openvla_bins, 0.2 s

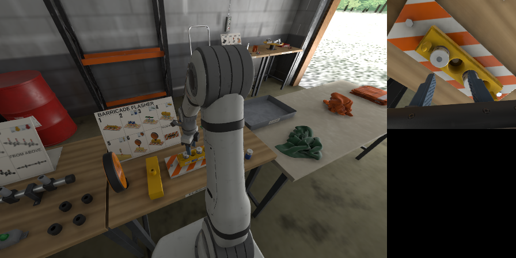R -11 104 766, 6 76 64, 37 -62 70, 52. Base. Camera 1559, 0 -75 -66

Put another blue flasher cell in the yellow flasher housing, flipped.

166 115 129 117 146 108 125 128 128 128
